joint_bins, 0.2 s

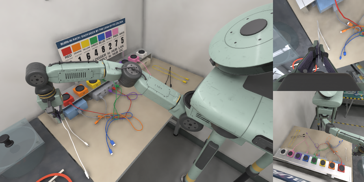R joints -15 118 -96 51 116 -103 93, 688 422 1014, 0 0 -100, -43 -90 0, 1. Torso joints 578. Base. Camera 123 525 1582, 49 -56 -67, -76 -66 -1

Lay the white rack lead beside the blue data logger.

131 124 126 129 126 132 145 0 128 128 128 128
